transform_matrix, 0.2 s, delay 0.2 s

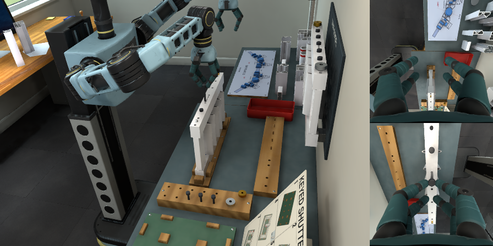R 443 -64 310, 0 0 -100, -100 -1 0, 11, tips 18 -12 132, 19 15 131, -19 11 131, -19 -12 130. L 438 384 350, 1 0 -100, 100 1 1, 50, tips 18 33 131, 19 -33 131, -19 -33 131, -19 33 131. Base. Camera 733 -1052 834, -30 77 -56, 95 30 -10
right matrix: 0.010 -1.000 0.001 0.443 -1.000 -0.010 0.000 -0.064 0.000 -0.001 -1.000 0.310; gripper: 0.011; thumb: 0.018 -0.012 0.132; index: 0.019 0.015 0.131; middle: -0.019 0.011 0.131; ring: -0.019 -0.012 0.130
left matrix: -0.007 1.000 0.006 0.438 1.000 0.007 -0.004 0.384 -0.004 0.006 -1.000 0.350; gripper: 0.050; thumb: 0.018 0.033 0.131; index: 0.019 -0.033 0.131; middle: -0.019 -0.033 0.131; ring: -0.019 0.033 0.131
base: 0.000 0.000 0.000

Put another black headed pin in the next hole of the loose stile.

right matrix: 0.011 -1.000 0.001 0.442 -1.000 -0.011 0.000 -0.065 0.000 -0.001 -1.000 0.299; gripper: 0.007; thumb: 0.018 -0.011 0.131; index: 0.019 0.013 0.130; middle: -0.019 0.010 0.131; ring: -0.019 -0.013 0.130
left matrix: -0.007 1.000 0.006 0.438 1.000 0.007 -0.003 0.385 -0.003 0.006 -1.000 0.350; gripper: 0.049; thumb: 0.018 0.033 0.130
